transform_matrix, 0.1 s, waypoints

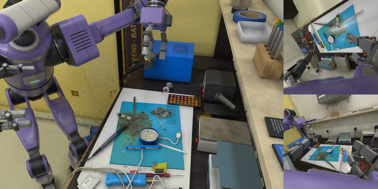R 511 -48 1060, 37 92 -12, 83 -38 -41, 128. L 435 362 1017, 36 -36 -86, -52 69 -50, 128. Camera 1052 -76 1386, -69 45 -58, 54 84 0
right matrix: 0.429 0.826 0.365 0.511 -0.050 -0.383 0.923 -0.048 0.902 -0.414 -0.123 1.060; gripper: 0.128
left matrix: -0.774 -0.519 0.364 0.435 -0.630 0.690 -0.356 0.362 -0.066 -0.505 -0.861 1.017; gripper: 0.128

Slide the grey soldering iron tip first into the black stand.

right matrix: 0.430 0.826 0.365 0.511 -0.050 -0.382 0.923 -0.048 0.902 -0.415 -0.123 1.059
left matrix: -0.979 -0.048 0.198 0.477 -0.094 0.968 -0.231 0.295 -0.180 -0.245 -0.953 0.981
